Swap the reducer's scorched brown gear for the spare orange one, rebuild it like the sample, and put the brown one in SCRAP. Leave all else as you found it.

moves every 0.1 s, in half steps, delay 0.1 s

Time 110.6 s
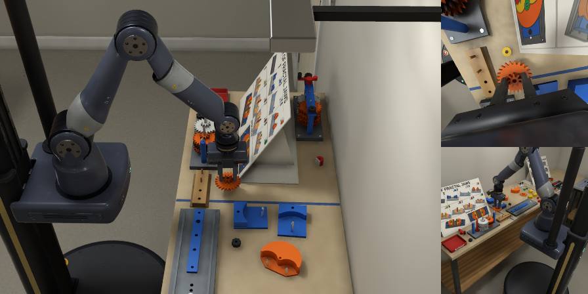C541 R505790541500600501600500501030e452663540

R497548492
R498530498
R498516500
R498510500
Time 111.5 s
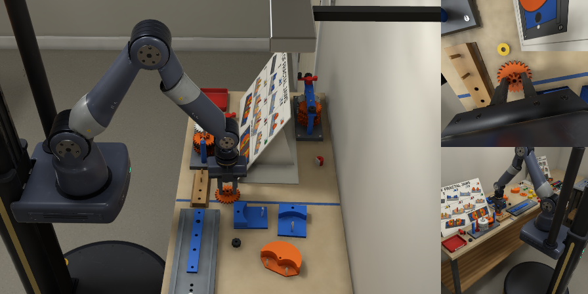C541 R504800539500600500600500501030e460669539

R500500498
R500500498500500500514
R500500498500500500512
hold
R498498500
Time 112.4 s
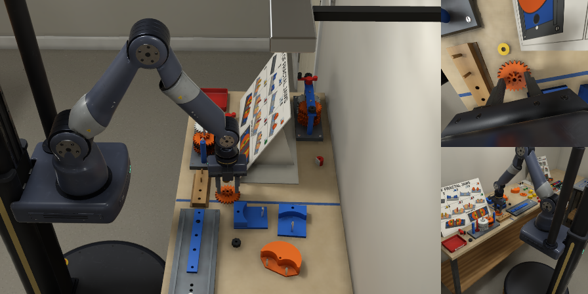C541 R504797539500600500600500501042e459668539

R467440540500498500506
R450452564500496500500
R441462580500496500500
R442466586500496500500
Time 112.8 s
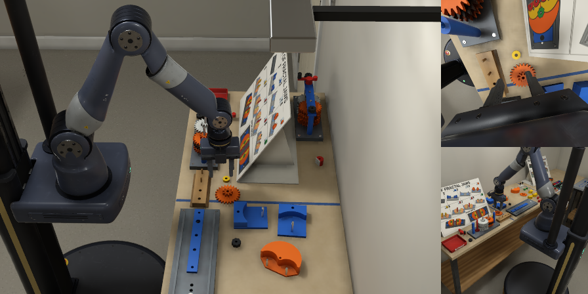C541 R498786548500600500600500503048e448660543

R448466588500496502500
R462468591502496502500
R475468596502496502500
R489466599502496500500
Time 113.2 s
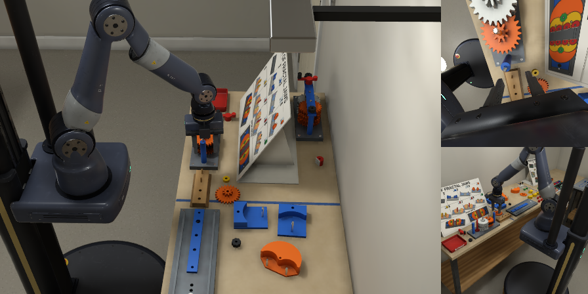C541 R488779567500600500600500506048e437655551

R499468602502496500500
R507468604502496500500
R511480593500496502500
R509504570
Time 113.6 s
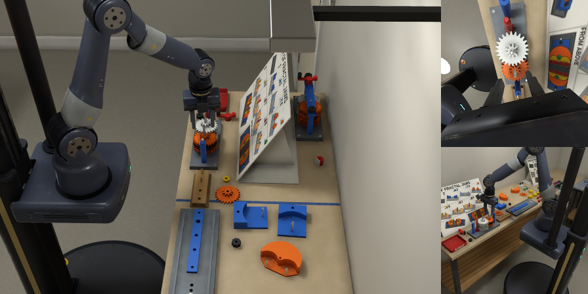C541 R488771592500600500600500509048e435656561

R505524540502498500500
R501516516
hold
hold
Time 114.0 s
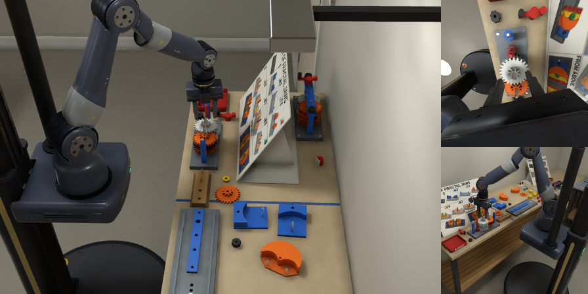C541 R489774599500600500599500510048e437659564

hold
R498520498500496500494
R498538500500494500500
R498536500
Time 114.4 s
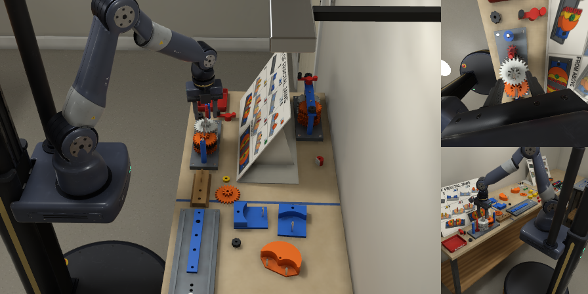C541 R489776599500600500599500512046e438659565

R498524498500498500500
R498512498
hold
hold
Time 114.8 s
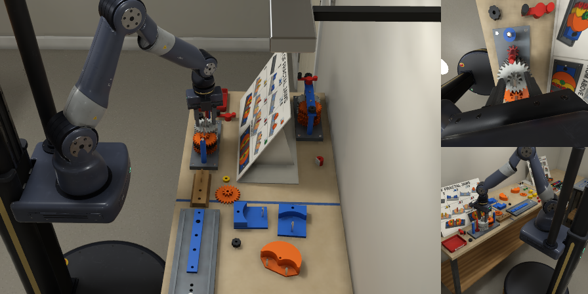C541 R489782600500600500599500514042e441662567

R500498498500500500482
hold
hold
hold
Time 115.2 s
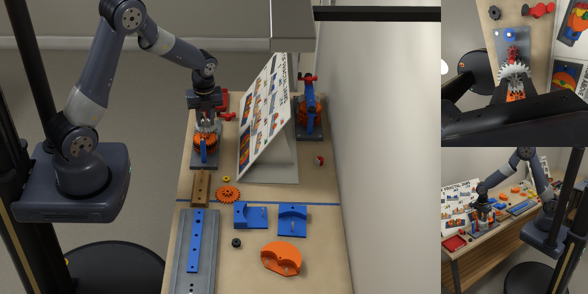C541 R489782600500600500599500514031e441662567

hold
hold
R500484498
R500468498500500500490
R500454498
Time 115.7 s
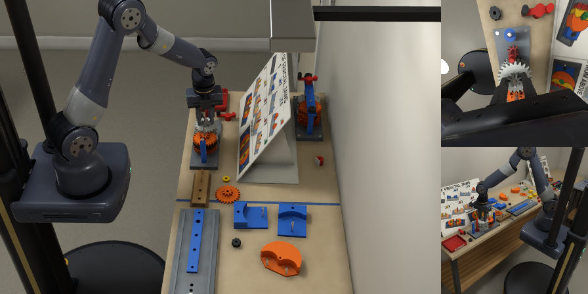C541 R489780600500600500599500514030e440661567

R500444498
R500438498
R502442496
R511452481
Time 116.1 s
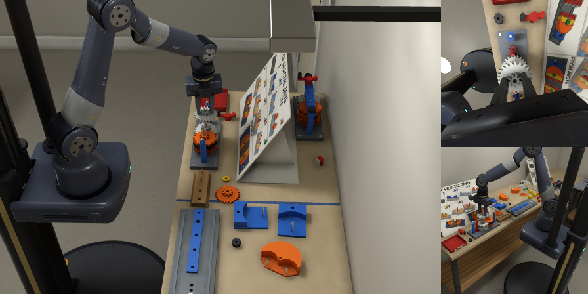C541 R489767599500600500599500514030e434656562

R525466462502502500500
R544498439502504500500
R557526422500506500500
R558538414498506500500
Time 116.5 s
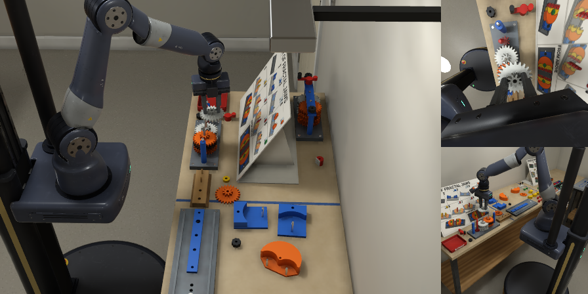C541 R497765588499600501599501511030e437657557

R552540410498506498500
R540538409500506498500
R527540404500506498500
R513540399500506500500
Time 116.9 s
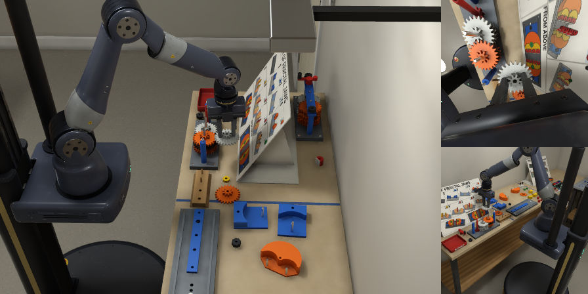C541 R506773571500600501600500507030e444659553

R501538398498506500500
R493538396498506498500
R489542399
R490550418500504500500
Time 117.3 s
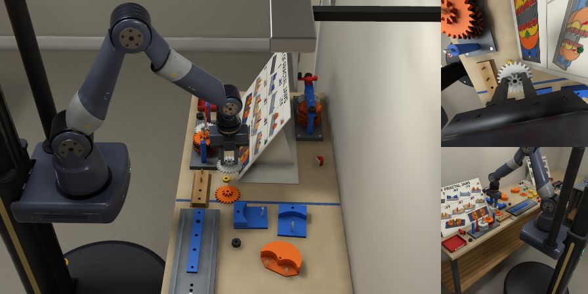C541 R506782549500600500600500503030e449661545

R492556448
R494542474
R497522492
R498514500
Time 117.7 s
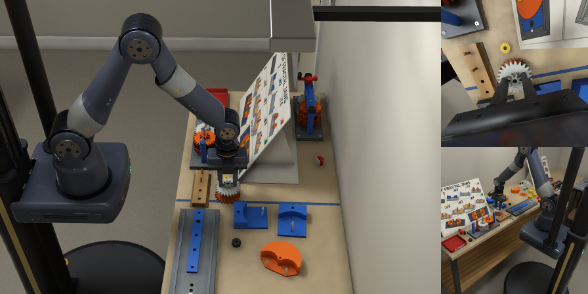C541 R505792539500600500600500501030e455665539

R498518500
R500516500
R500510500
R498504500
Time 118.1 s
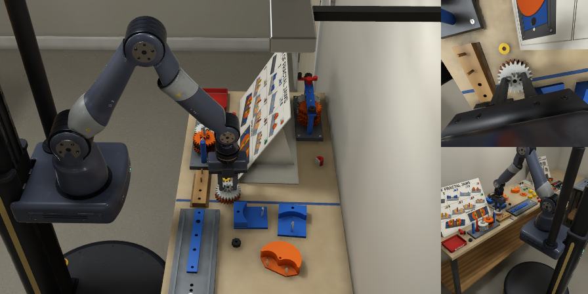C541 R505795539500600500600500501030e457667539

hold
hold
R500500500
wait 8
R498498500500500500515
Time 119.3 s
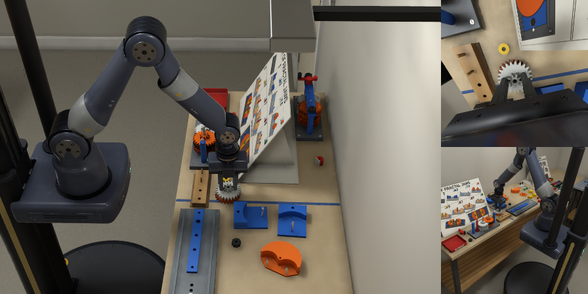C541 R505795539500600500600500501030e457667539

R498498500500500500512
hold
R500500498
R500490498
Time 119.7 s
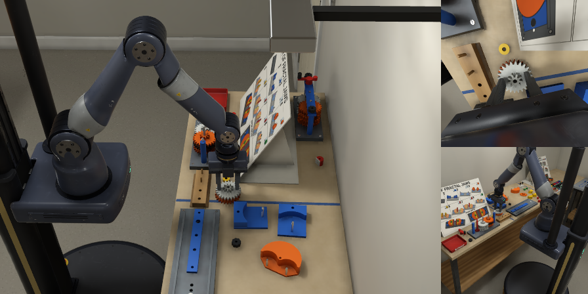C541 R505795540500600500600500501042e457667539

R498472498
R488454507
R475442520
R457446539500498500506
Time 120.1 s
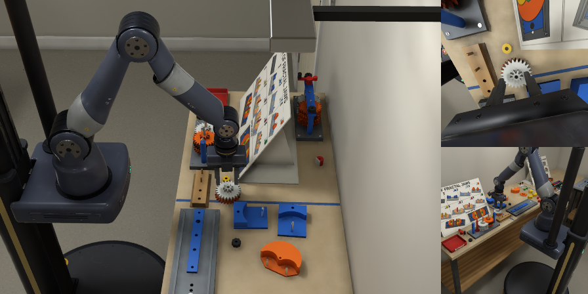C541 R503788541500600500600500501042e453664539

R436458561500496500500
R431470573500494500500
R439472580500494500500
R456474585502494500500
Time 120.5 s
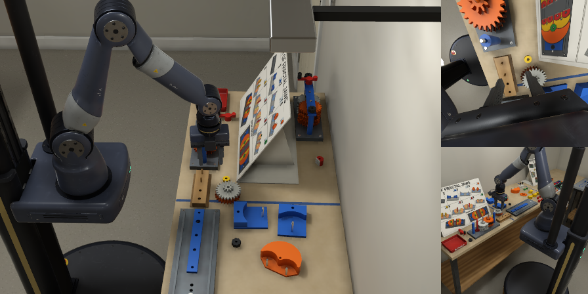C541 R490779556500600500600500505048e437655546

R474474592
R489474599500496502500
R501474604500494502500
R508490592
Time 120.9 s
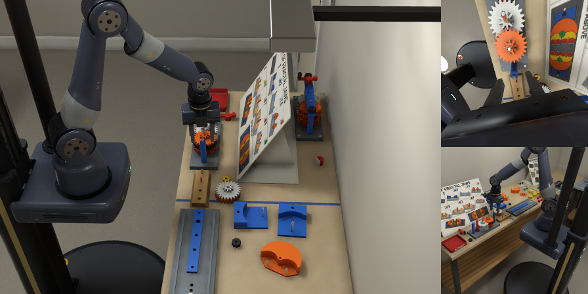C541 R486774575500600499600500508048e433654552

R508516564502496500500
R505526536
R501514514
hold
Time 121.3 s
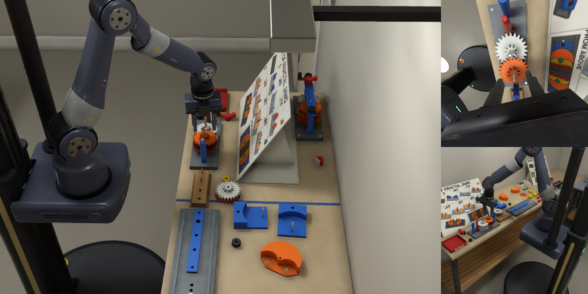C541 R488777587500600500599500511048e437657559

hold
hold
R498518500500502500494
R498536500500504500500
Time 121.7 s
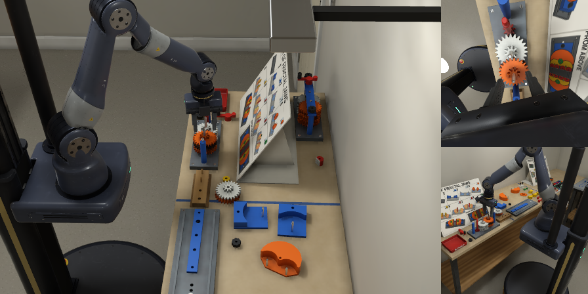C541 R488777587500600500599500511048e437657559

R498536498500504500500
R498524498
R498512498
hold
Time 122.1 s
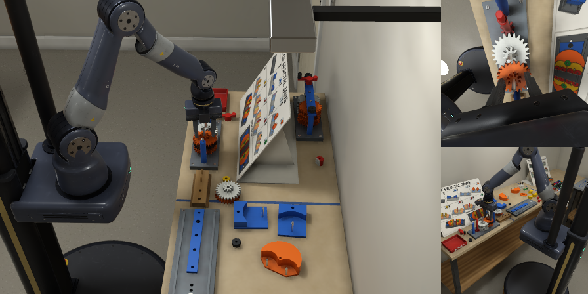C541 R488784587500600500600500508042e441660562

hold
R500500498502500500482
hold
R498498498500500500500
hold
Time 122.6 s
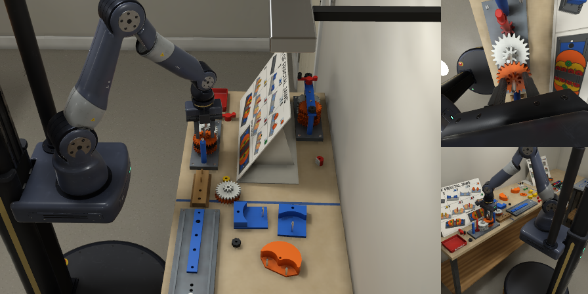C541 R488784587500600501600500508031e441660562

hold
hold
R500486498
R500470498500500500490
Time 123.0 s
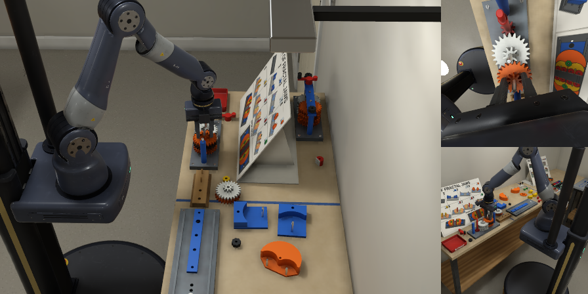C541 R488784587500600500600500508031e441660562

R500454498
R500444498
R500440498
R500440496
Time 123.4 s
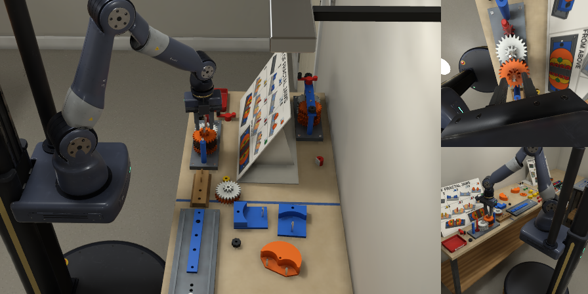C541 R488772587500600500600500508025e434655558

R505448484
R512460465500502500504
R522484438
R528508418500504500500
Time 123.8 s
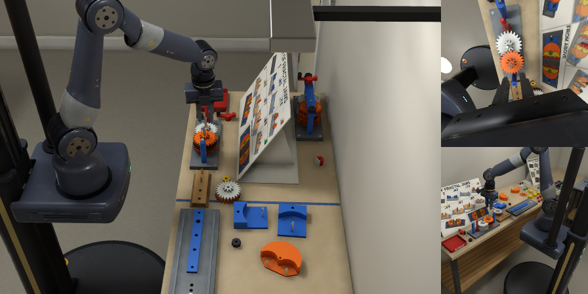C541 R490764580500600500600500507025e430653553

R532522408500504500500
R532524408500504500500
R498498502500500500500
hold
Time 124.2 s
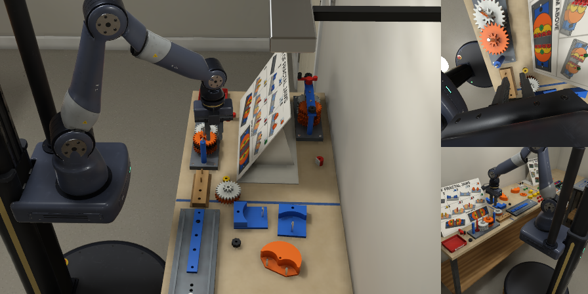C541 R496768564500600501600500504025e434654548

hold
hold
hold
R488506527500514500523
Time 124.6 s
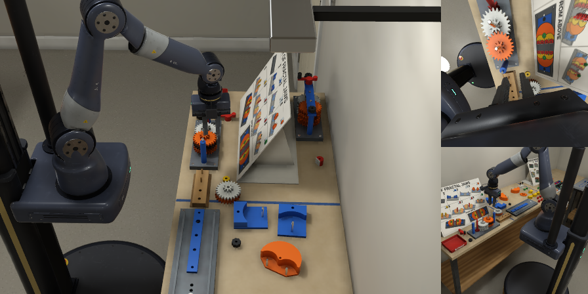C541 R494766570500600501600500506025e433653550

R476516556500528500500
R473520566500532500500
R474522560500532500500
R481532543500524500500
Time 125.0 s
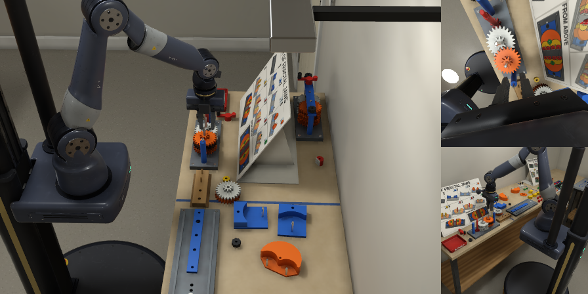C541 R490770582500600500599500487026e433654554

R486542529500516500500
R493530515
hold
R498500498502500500500
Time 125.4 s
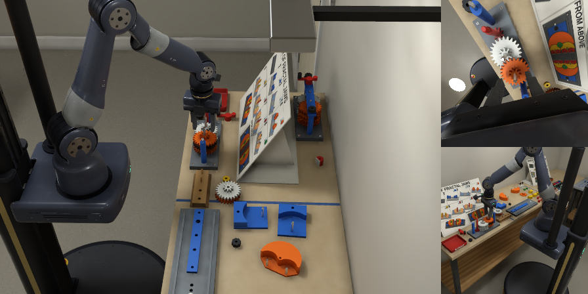C541 R487777587500600500597500477048e436657559

hold
R500502498500500500495
R500518498
R500534498
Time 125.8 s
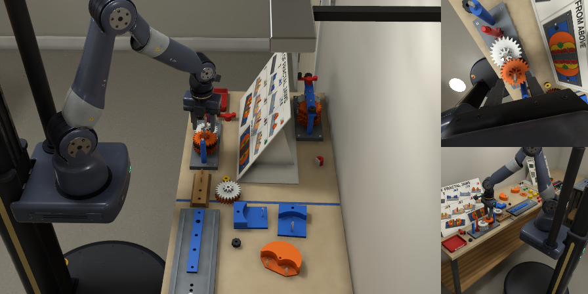C541 R487778587500600500597500477043e438657560

R500534498
R500524498
R500512498
hold
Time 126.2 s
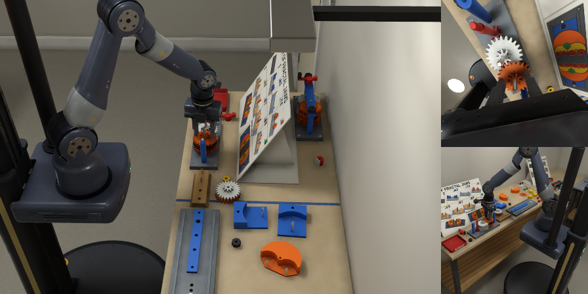C541 R488784587500600500597500477043e441660562

hold
R498498498502500500482
hold
hold
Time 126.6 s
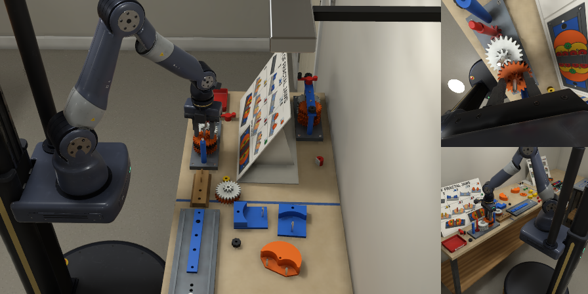C541 R487784587500600501597500477035e441660562

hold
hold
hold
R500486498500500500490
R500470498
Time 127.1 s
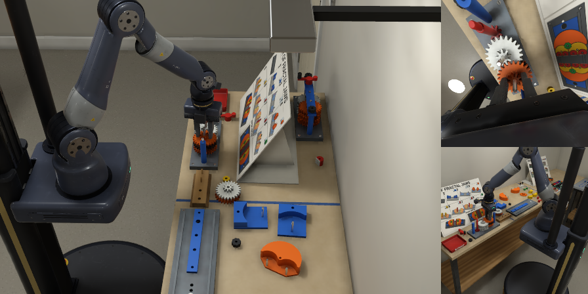C541 R487784587500600501597500477030e441660562

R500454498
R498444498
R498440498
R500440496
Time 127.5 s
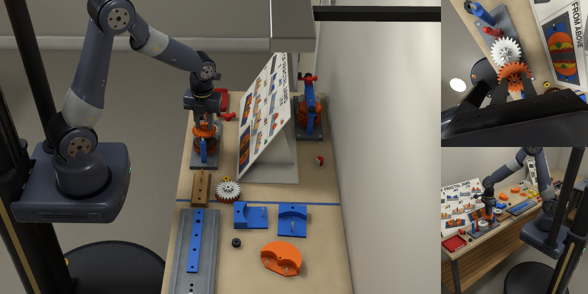C541 R487772587500600501597500477031e434655557

R505448484
R512460465500498500500
R522486438
R530508418500496500500
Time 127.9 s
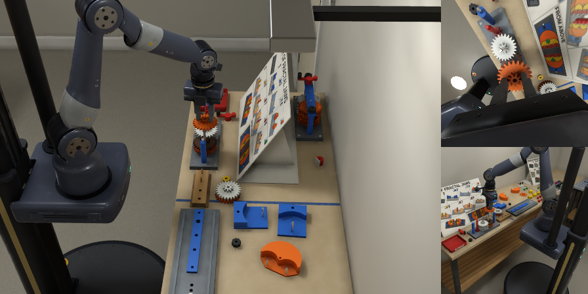C541 R490764580500600501597500477030e430653552

R532520408
R532522408498496500500
R532522408498496498500
R532524408498496498500
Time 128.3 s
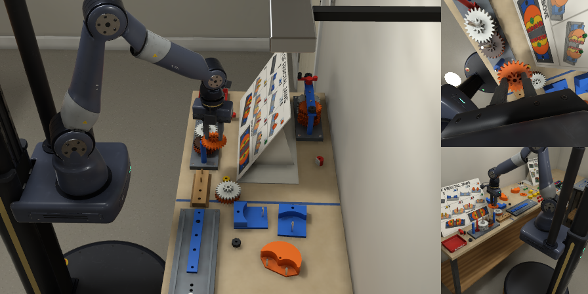C541 R496768563499600501598501480030e434654548

R530526412500496498500
R528530418500496500500
R521540434
R517548455498498498500
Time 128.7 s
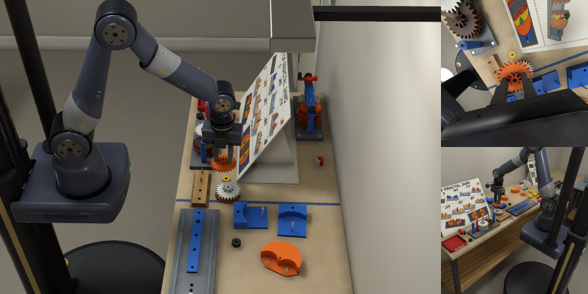C541 R502775545499600501599501483030e441656542

R510556471
R503556484
R500540494500500500500
R500520498
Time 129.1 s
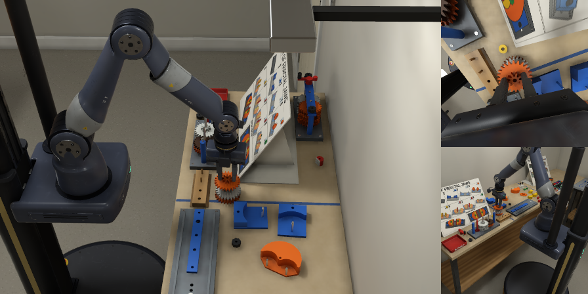C541 R504786539500600500599500484030e450662539

R500514500
R498518500
R498516500
R498510500
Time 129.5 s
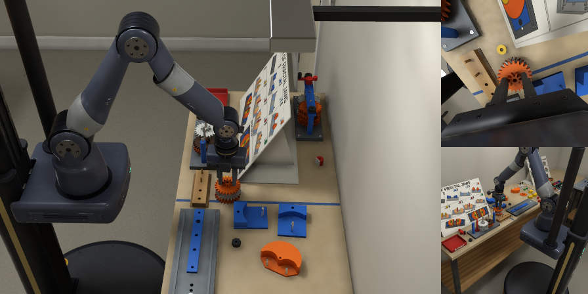C541 R504790539500600500599500484030e453664539

R500506498
hold
hold
R500500500
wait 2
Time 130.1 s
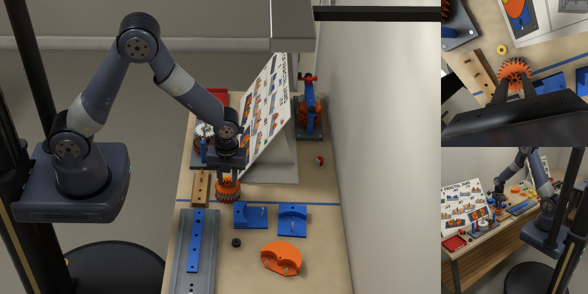C541 R504790539500600500599500484030e454664539

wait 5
R498500500500500500514
R498500500500500500512
hold
R500498498
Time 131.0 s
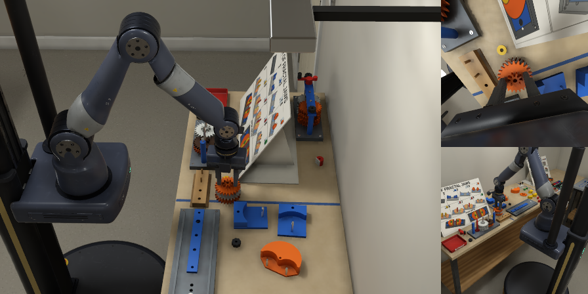C541 R504791540500600500599500484042e454664539

R500494498
R498478498
R496462502
R485452515500498500500
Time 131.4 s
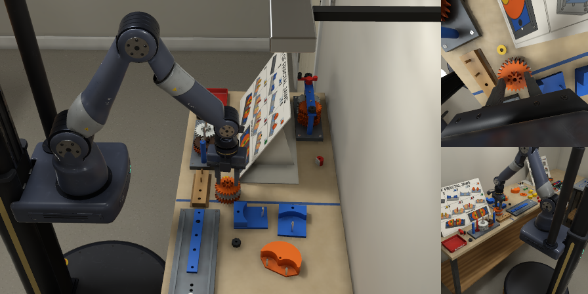C541 R504789539500600500599500484042e453663539

R470450534500494500506
R452464560500492500500
R441480578500490500500
R442488586500488500500
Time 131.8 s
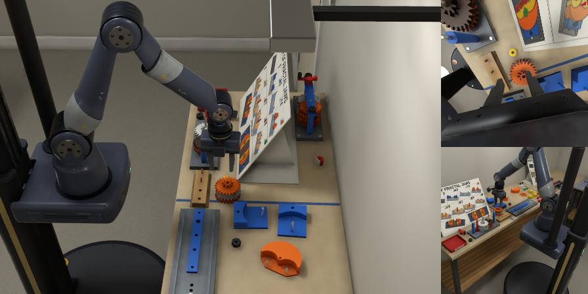C541 R497779549500600500599500488048e441656544

R448488588502486500500
R458488591502488500500
R471488594502488502500
R487488599502488502500
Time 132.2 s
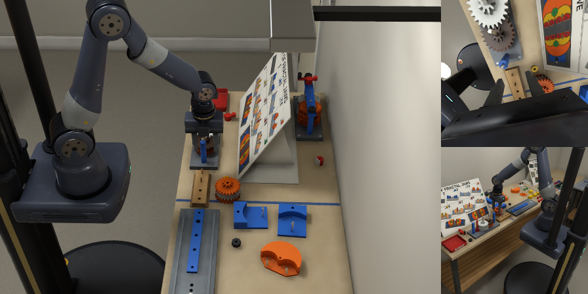C541 R487777569501600500600499497048e434654552

R497488602500488500500
R505490604500488500500
R509494598502488502500
R509514572502490502500
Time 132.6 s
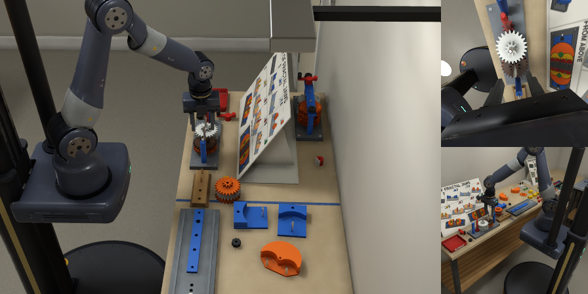C541 R487774591500600499600500507048e436657561

R507530546502494500500
R503524520
hold
R498500498
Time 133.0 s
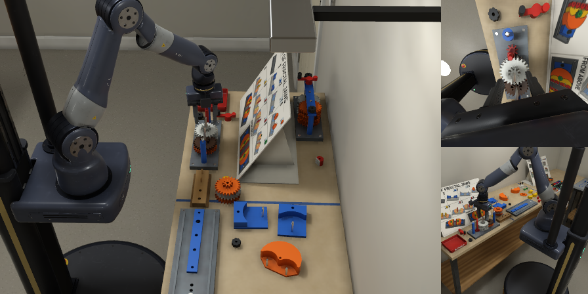C541 R489779599500600500599500510048e439660566

hold
hold
R500502498500500500494
R500518498500496500500
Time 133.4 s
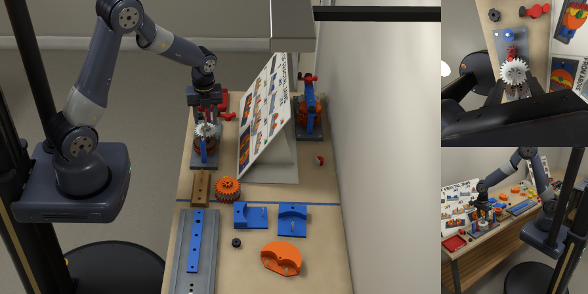C541 R489779599500600500599500510047e439660566

R498532500500492500500
R498532500
R498524498
R498512498
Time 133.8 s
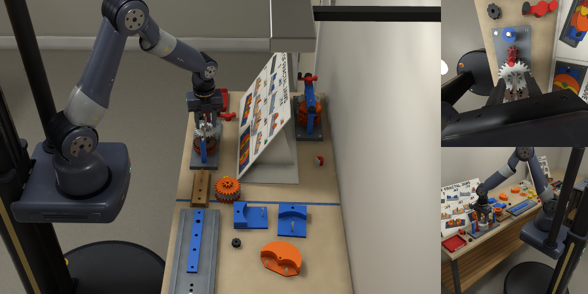C541 R489785600500600500599500514042e442663568

hold
hold
R500498498500500498482
hold
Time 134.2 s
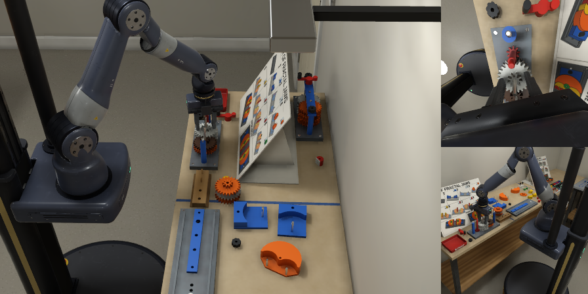C541 R489786600500600500599500514041e443663569

hold
hold
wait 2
R500480498500500500490
R500458498
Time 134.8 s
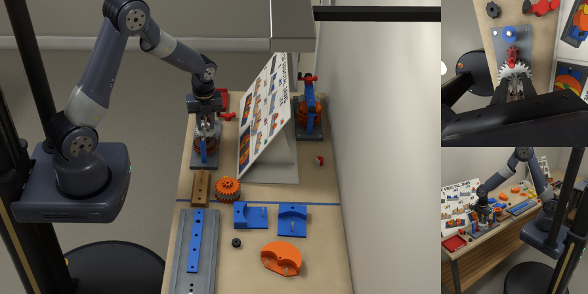C541 R489786600500600500599500514030e443663569

R500438498
R500430498
R500426498
R500426496
